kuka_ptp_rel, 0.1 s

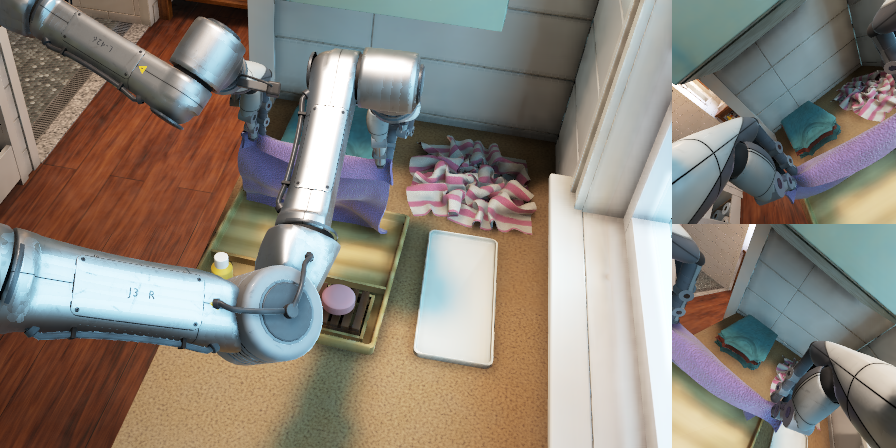R joints 43 39 -17 86 48 -76 3, 772 -339 212, 3 1 -100, 93 36 4, 0, tips 16 34 134, 25 49 134, 7 49 134, -11 46 60. L joints 86 8 -85 76 47 -89 110, 704 -144 208, 6 2 -100, -93 -35 -6, 0, tips 17 -39 134, 26 -52 135, 7 -55 135, -11 -47 60. Torso joints 827. Base. Camera -78 -802 943, 62 39 -68, 57 -82 5

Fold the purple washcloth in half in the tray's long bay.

R: PTP_REL {A1 -2.39, A2 0.69, A3 0.74, A4 2.53, A5 0.01, A6 0.01, A7 0.32}
R: SET_thumb({thumb_x 0.0, thumb_y 0.0, thumb_z 1.0})
L: PTP_REL {A1 -0.54, A2 -0.44, A3 -0.35, A4 1.54, A5 -0.47, A6 -1.09, A7 1.65}
SET_torso({t1 -1.9})
